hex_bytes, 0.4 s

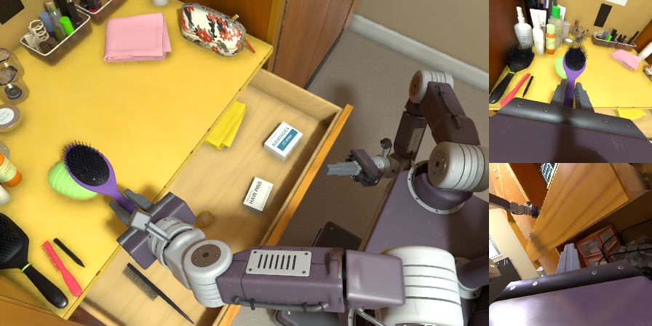R 305 949 484, -94 -26 -22, -30 28 91, 0. L -172 653 255, -63 53 57, 67 -1 74, 21. Camera 1584, 6 88 46, 100 -7 0

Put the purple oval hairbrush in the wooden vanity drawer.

A5076984A7E57C7801FFF75DB437F74FE7B89F7FFF
